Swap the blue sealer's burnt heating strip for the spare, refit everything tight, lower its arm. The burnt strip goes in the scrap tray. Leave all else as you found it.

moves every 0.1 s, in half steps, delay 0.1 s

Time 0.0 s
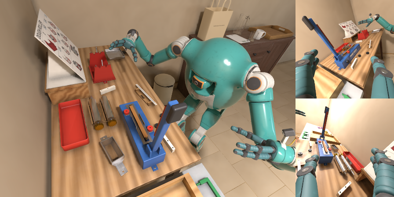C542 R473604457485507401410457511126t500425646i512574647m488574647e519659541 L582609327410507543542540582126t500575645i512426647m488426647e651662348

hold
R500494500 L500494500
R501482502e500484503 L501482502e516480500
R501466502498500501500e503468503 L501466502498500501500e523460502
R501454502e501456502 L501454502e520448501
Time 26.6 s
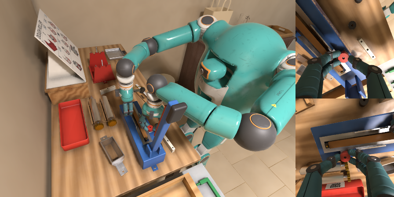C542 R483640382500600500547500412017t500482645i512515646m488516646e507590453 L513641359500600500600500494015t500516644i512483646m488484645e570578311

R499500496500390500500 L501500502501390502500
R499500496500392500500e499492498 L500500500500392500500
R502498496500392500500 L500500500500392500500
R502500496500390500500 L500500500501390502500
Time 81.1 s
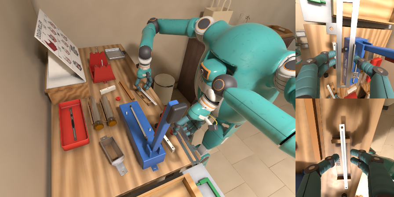C542 R502654443500600500583500556028t500477645i512522647m488522646e515585515 L540625344461592491416460462038t500528645i512473646m488473647e605572287

R500518500
hold
R500504500
hold
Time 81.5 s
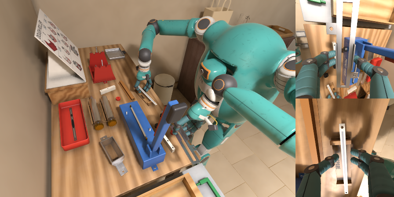C542 R502657443500600500583500556028t500477645i512522647m488522646e515586515 L540625344461591491416460462038t500528645i512473646m488473647e605572287

hold
Rt500504500i500495500m500495500
hold
Rt500504500i500495500
Rt500504500i500495500m500495500
Rt500504500i500495500m500495500
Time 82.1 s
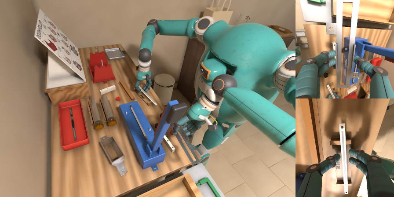C542 R502657443500600500583500556018t500482645i512517647m488517646e515586515 L540625344461591491416460462038t500528645i512473646m488473647e605572287

Rt500504500i500495500m500495500
Rt500504500i500494500m500495500
Rt500504500i500494500m500495500
Rt500499500i500499500m500495500
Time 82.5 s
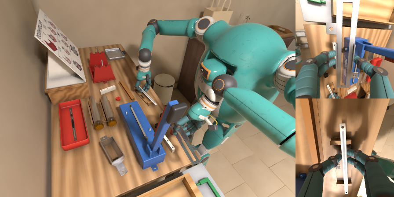C542 R502657443500600500583500556010t500485646i512512647m488512647e515586515 L540625344461591491416460462038t500528645i512473646m488473647e605572287

Rt500503499i500497499m500498499
R500502500t500508497i500494497m500496498
Rt500513495i500491496m500493497
Rm500493497
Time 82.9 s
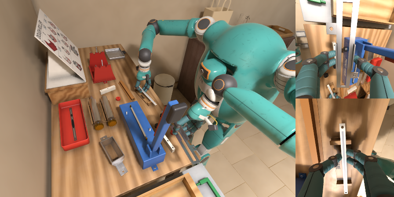C542 R502657443500600500583500556008t500486645i512511647m488511647e515586515 L540625344461592491416460462038t500528645i512473646m488473647e605572287

Rt500512495i500490496m500491496
hold
hold
Rt500512495m500492497
hold
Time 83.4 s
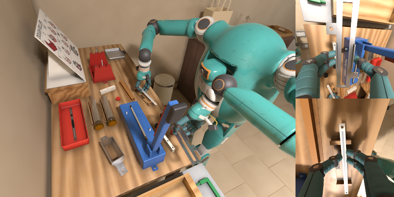C542 R502657443500600500583500556007t500486645i512510647m488510646e515586515 L540625344461591491416460462038t500528645i512473646m488473647e605572287

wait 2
R500494500
R500482500
R500464500497500505500
R502444499492502512500
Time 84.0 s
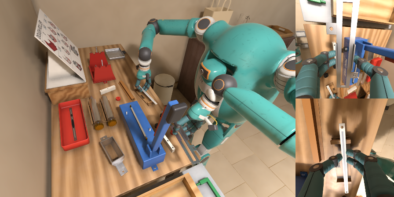C542 R502654442500600500583500556007t500486645i512510647m488511646e515585515 L540625344461592491416460462038t500528645i512473646m488473647e605572287

R501428492490506519500
R500416476487508522500e498458507
R499424453486508520500
R498446428489506518500
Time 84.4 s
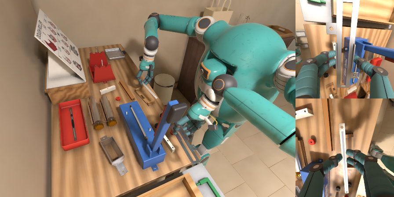C542 R502636437483598490584520551007t500486645i512510647m488511646e515577517 L540625344461591491416460462038t500528645i512473646m488473647e605572287

R496470410492506512500
R492486403494508508500
R493496400497508503500
R493500400500506497500
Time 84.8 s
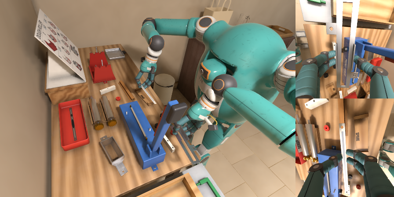C542 R500632416476596487585527545007t500486645i512510647m488511646e506583497 L540625344461592491416460462038t500528645i512473646m488473647e604572287

R493500400502506490500
R491500399505508485500
R491502399508508482500
R491506399510506478500
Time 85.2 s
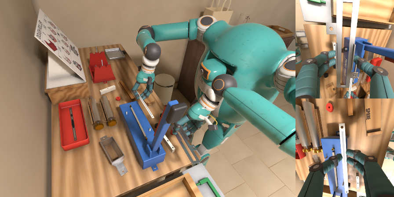C542 R499632397485598492589518542007t500486645i512510647m488511646e503585479 L540625344461591491416460462038t500528645i512473646m488473647e604572287

R493514416510506478500
R494524444510506484500
R495522470505504490500
R498510489
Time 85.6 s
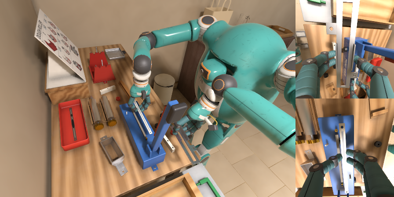C542 R498636380500600500592500539007t500486645i512510647m488511646e505585454 L540625344461592491416460462038t500528645i512473646m488473647e604572287

R499502498500500500500
hold
hold
hold
R493504498499500498500
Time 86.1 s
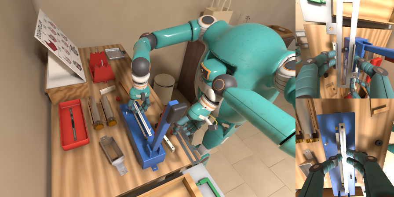C542 R498636380500600500592500539007t500486645i512510647m488511646e505585454 L540625344461591491416460462038t500528645i512473646m488473647e605572287

R486510496
R483512493497498497500
R486512493
R492512497
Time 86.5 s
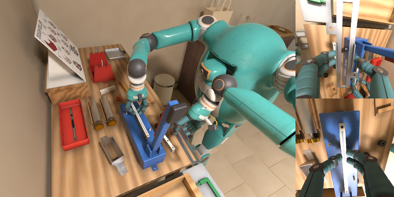C542 R495639379502600499592499539007t500486645i512510647m488511646e505586453 L540625344461592491416460462038t500528645i512473646m488473647e605572287

R496514498
R500514500
R500512500
R500508500
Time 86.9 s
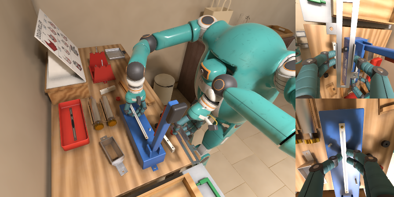C542 R494641379502600499592499539007t500486645i512510647m488511646e505587453 L540625344461591491416460462038t500528645i512473646m488473647e605572287

R500506500
R500504500
hold
hold
R500502500502500499500t500506497i500495498m500496498
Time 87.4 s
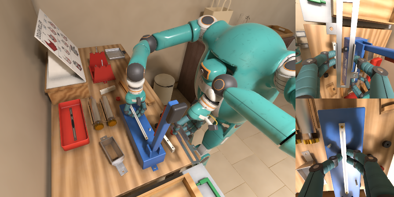C542 R494642379502600499592499539007t500486645i512510647m488511646e506588453 L540625344461591491416460462038t500528645i512473646m488473647e605572287

Rt500500501i500500501m500499500
Rt500498500i500502500m500501500
Rt500497500i500503500m500503500
Rt500497500i500504500m500504500
Rt500492500i500509500m500509500
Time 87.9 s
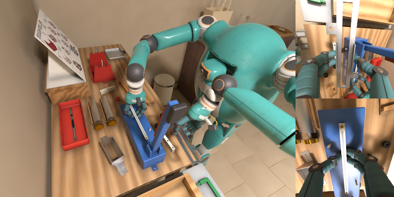C542 R494643378502600499592498540012t500484645i512513647m488513647e506588453 L540625344461592491416460462038t500528645i512473646m488473647e604572287

Rt500488500i500513499m500511500
Rt500487500i500512499
Rt500490500i500506500
Ri500501500
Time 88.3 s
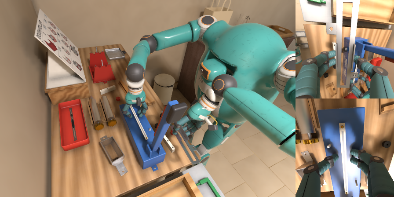C542 R494643378502600499592498539034t500472645i512525646m488523647e506588453 L540625344461591491416460462038t500528645i512473646m488473647e604572287

R500494500
R500480500t500499500
R498464513495500507500t500504500
R493454535489498518500t500506500
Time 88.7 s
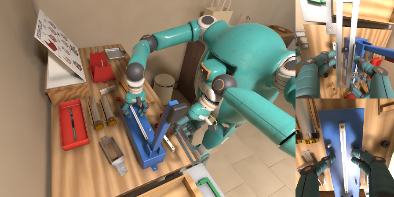C542 R494641378502600499592498539039t500468645i512525646m488524647e505587453 L540625344461592491416460462038t500528645i512473646m488473647e604572287

R489460563485498526500
R480474589484498530500t500503500
R476488603484496527500
R477496608487496525500
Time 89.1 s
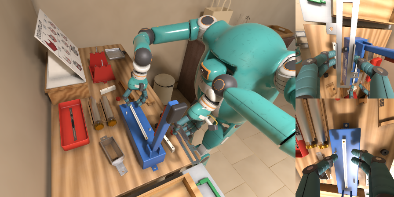C542 R490632394481597488589522540033t500474645i512525646m488524647e503584480 L540625344461591491416460462038t500528645i512473646m488473647e605572287

R476502606492496518500
R474502607496496511500
R473500606
R473500603505496496500
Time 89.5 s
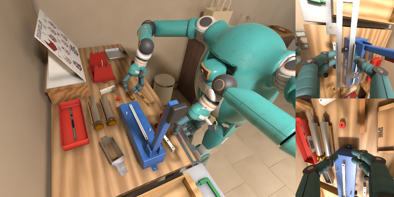C542 R484632418470594481584535541033t500474645i512525646m488524647e509581506 L540625344461591491416460462038t500528645i512473646m488473647e605572287

R472508602509496489500e535462573
R471520600513498481500
R476544585516498476500
R480572562518496471500
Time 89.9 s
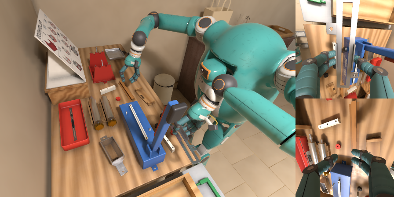C542 R479634437478596486586526544033t500474645i512525646m488524647e515575517 L540625344460591491416460462038t500528645i512473646m488473647e605572287

R486580536517496474500
R493570514516498478500
R498544501511498485500
R500518500
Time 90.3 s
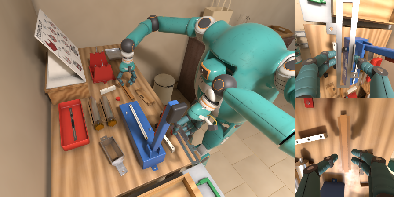C542 R477651447499600499588502548033t500474645i512525646m488524647e513582512 L540625344461592491416460462038t500528645i512473646m488473647e605572287

hold
hold
hold
hold
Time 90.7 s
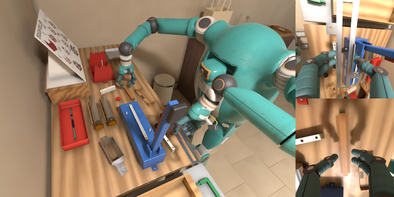C542 R477652447500600500587500549033t500474645i512525646m488524647e513582512 L540625344461591491416460462038t500528645i512473646m488473647e605572287

hold
R500518500
R500536500
R500538500
R499526498
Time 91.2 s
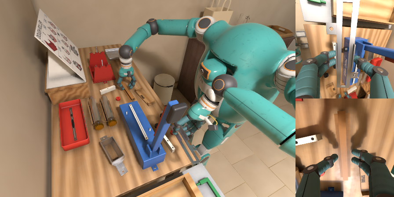C542 R477657447500600500587500548033t500474645i512525646m488524647e513584512 L540625344461592491416460462038t500528645i512473646m488473647e605572287

R500514500
hold
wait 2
Rt500504500i500496500m500495500
hold
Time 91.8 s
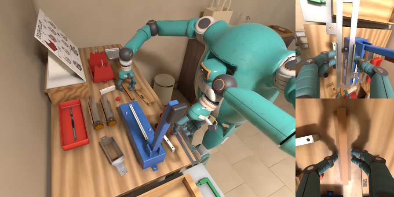C542 R477660447500600500587500549033t500474645i512525646m488524647e513586511 L540625344461591491416460462038t500528645i512473646m488473647e605572287

Rt500504500i500496500m500495500
Rt500504500i500496500m500495500
Rt500504500i500496500m500495500
Rt500504500i500496500m500495500
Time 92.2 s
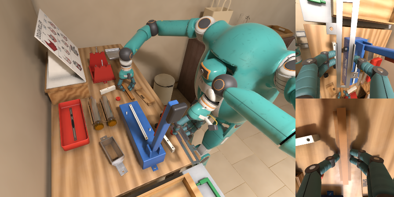C542 R477660447500600500587500549023t500479645i512520646m488519647e513586511 L540625344461591491416460462038t500528645i512473646m488473647e605572287

Rt500504500i500496500m500495500
Rt500504500i500496500m500495500
Rt500499500i500496500m500499500
Rt500499500i500496500
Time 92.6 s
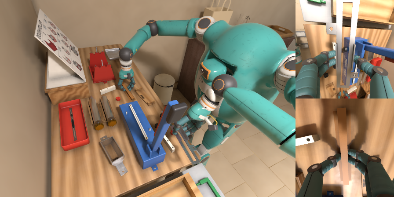C542 R477659447500600500587500549014t500483646i512515646m488514647e513586511 L540625344461591491416460462038t500528645i512473646m488473647e605572287

Rt500501500i500501500m500498499
Rt500507498i500498499m500495498
Rt500512496i500495498m500492497
Rt500513495i500491497m500490496
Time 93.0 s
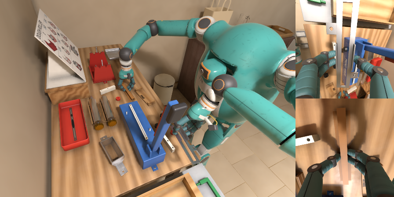C542 R477659447500600500587500549013t500484645i512514646m488514647e513586511 L540625344461592491416460462038t500528645i512473646m488473647e605572287

hold
Rm500489496
R500494500
R500482500
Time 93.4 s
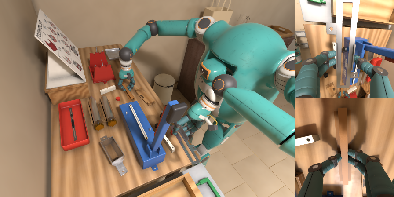C542 R477659447500600500587500549012t500485645i512514646m488513647e513586511 L540625344461591491416460462038t500528645i512473646m488473647e605572287

R500462500497502505500
R503442500490502516500
R506422495487502525500
R510408484484502530500
